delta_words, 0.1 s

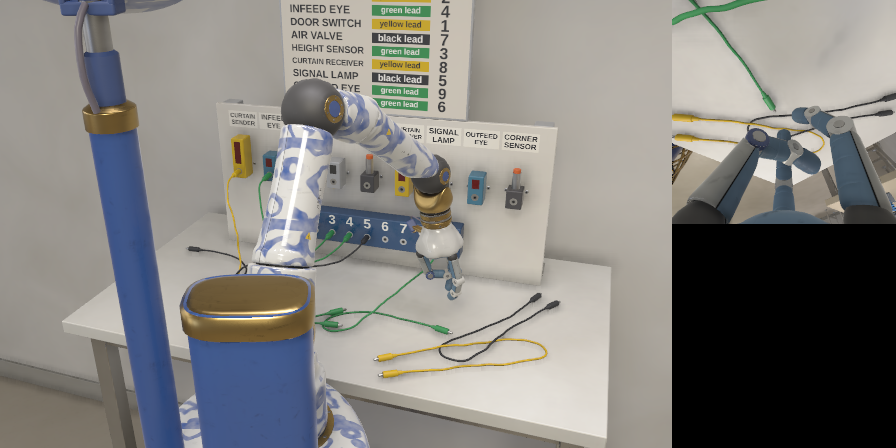R 203 693 1201, 15 99 0, 99 -15 -1, 29, tips 0 29 102, 17 10 147, -17 10 147. Base. Camera 781, -1 41 91, 100 2 0

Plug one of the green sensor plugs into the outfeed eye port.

R right 1 down 20 near 18 cw 16 tipleft 2 close 1t500499499i500500500m500500500 B500500500
